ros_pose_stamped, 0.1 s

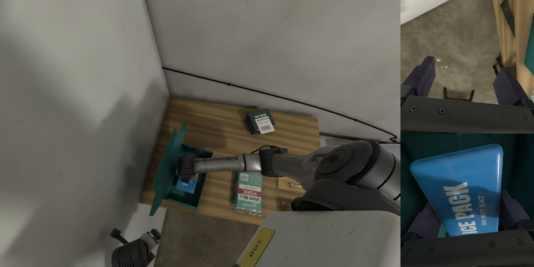R 347 -131 60, 0 0 -100, -90 -43 0, 90. L 270 169 159, 0 0 -100, 0 -100 0, 94. Base. Head -49 66. Camera 199 -45 917, 27 -31 -91, -75 -66 0
right_pose: {position: {x: 0.3466, y: -0.1311, z: 0.0595}, orientation: {x: -0.844, y: 0.536, z: 0.001, w: 0.000}}
right_gripper: {position: 0.0895}
left_pose: {position: {x: 0.2700, y: 0.1694, z: 0.1585}, orientation: {x: -1.000, y: 0.000, z: 0.000, w: 0.000}}
left_gripper: {position: 0.0940}
base: {forward: 0.0000, left: 0.0000, turn_left: 0.000}
head: {pan: -0.851, tilt: 1.151}

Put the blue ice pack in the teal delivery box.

right_pose: {position: {x: 0.3474, y: -0.1305, z: 0.0295}, orientation: {x: -0.845, y: 0.535, z: 0.001, w: 0.001}}
right_gripper: {position: 0.0796}
left_pose: {position: {x: 0.2701, y: 0.1697, z: 0.1585}, orientation: {x: -1.000, y: 0.000, z: 0.000, w: 0.000}}
base: {forward: -0.0001, left: 0.0001, turn_left: 0.000}
